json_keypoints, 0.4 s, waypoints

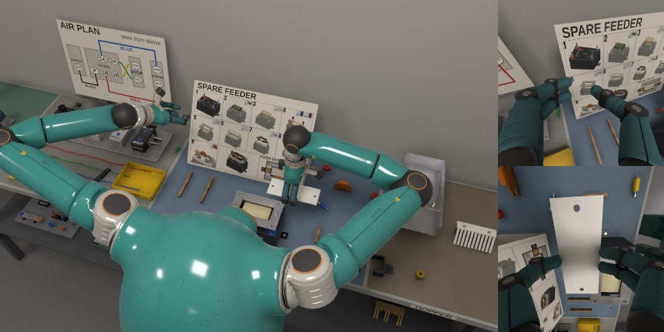R 364 -115 1009, 4 0 -100, -100 -2 -4, 49, tips 0 -35 132, 12 31 131, -12 31 131. L 481 292 1102, 77 -27 -58, -33 -94 0, 27, tips 0 23 144, 12 -21 145, -12 -22 145. Base. Camera -389 -274 2054, 59 23 -77, 33 -94 -3
{"right": {"points": [359.6, -114.6, 1128.6, 398.8, -114.0, 1010.0, 329.7, -115.4, 1007.4], "thumb": [0.0, -35.2, 132.4], "index": [11.5, 31.1, 130.7], "middle": [-11.5, 31.0, 130.7]}, "left": {"points": [388.7, 324.3, 1171.6, 473.1, 269.6, 1102.0, 488.8, 314.1, 1102.0], "thumb": [0.0, 22.9, 143.9], "index": [11.5, -21.3, 145.5], "middle": [-11.5, -21.5, 145.5]}, "base": [0.0, 0.0, 0.000]}

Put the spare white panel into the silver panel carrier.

{"right": {"points": [297.9, -29.4, 1145.3, 329.5, -28.9, 1026.5, 275.8, -30.0, 1024.3], "thumb": [0.0, -25.3, 129.3], "index": [11.5, 24.1, 128.7], "middle": [-11.5, 24.0, 128.6]}, "left": {"points": [388.7, 324.4, 1171.5, 471.2, 264.4, 1101.9, 490.6, 319.5, 1101.9], "thumb": [0.0, 28.9, 145.4], "index": [11.5, -26.6, 146.7], "middle": [-11.5, -26.3, 146.2]}, "base": [0.0, -0.1, 0.000]}
